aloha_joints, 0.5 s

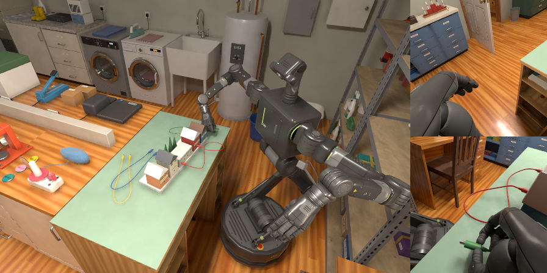R joints 98 96 -121 112 -51 64 124, 226 -340 890, -41 23 -88, 48 88 0, 1, tips 18 35 106, 19 56 108, 7 45 62, -10 43 56, -22 42 50. L joints 98 112 -71 121 92 -71 50, 327 470 1133, 21 -35 -91, -86 -50 0, 96, tips 15 12 123, 21 -106 124, 4 -106 125, -13 -107 122, -28 -104 102. Torso joints 309. Base. Camera 736 817 1865, -28 -73 -63, -94 34 2
[1.714, 1.947, -1.233, 2.117, 1.603, -1.232, 0.869, 1.00, 0.015, 0.012, 0.123, 0.021, -0.106, 0.124, 0.004, -0.106, 0.125, -0.013, -0.107, 0.122, -0.028, -0.104, 0.102, 1.704, 1.681, -2.118, 1.957, -0.885, 1.110, 2.169, 0.01, 0.018, 0.035, 0.106, 0.019, 0.056, 0.108, 0.007, 0.045, 0.062, -0.010, 0.043, 0.056, -0.022, 0.042, 0.050, 0.309, 0.000, 0.000, 0.000]

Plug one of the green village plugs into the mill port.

[1.713, 1.947, -1.234, 2.117, 1.603, -1.232, 0.869, 1.00, 0.028, 0.004, 0.125, 0.022, -0.111, 0.122, 0.004, -0.109, 0.125, -0.013, -0.107, 0.122, -0.028, -0.104, 0.102, 1.703, 1.674, -2.119, 1.954, -0.882, 1.106, 2.169, 0.00, 0.018, 0.039, 0.104, 0.020, 0.051, 0.105, 0.007, 0.044, 0.063, -0.010, 0.043, 0.056, -0.021, 0.041, 0.051, 0.309, 0.000, 0.000, 0.000]
